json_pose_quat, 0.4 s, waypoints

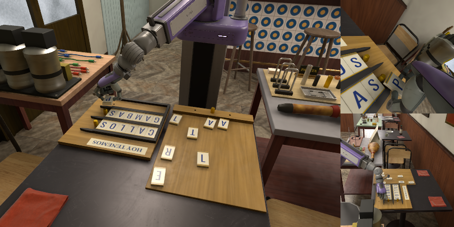R 531 -290 55, 1 1 -100, 32 -95 0, 14, tips 18 24 104, 17 73 105, 6 33 76, -8 29 69, -17 31 61. Base. Camera 1223 161 545, -80 -21 -57, -28 96 3
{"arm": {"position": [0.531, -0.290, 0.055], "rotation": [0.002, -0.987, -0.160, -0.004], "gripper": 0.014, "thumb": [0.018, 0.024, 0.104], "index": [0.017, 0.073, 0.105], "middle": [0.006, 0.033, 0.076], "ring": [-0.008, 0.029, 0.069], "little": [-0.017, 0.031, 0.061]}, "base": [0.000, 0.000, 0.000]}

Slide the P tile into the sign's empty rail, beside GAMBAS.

{"arm": {"position": [0.501, -0.338, 0.037], "rotation": [0.000, -0.999, -0.045, 0.000], "gripper": 0.000, "thumb": [0.017, 0.027, 0.103], "index": [0.017, 0.069, 0.104], "middle": [0.006, 0.034, 0.076], "ring": [-0.008, 0.029, 0.067], "little": [-0.016, 0.031, 0.062]}}
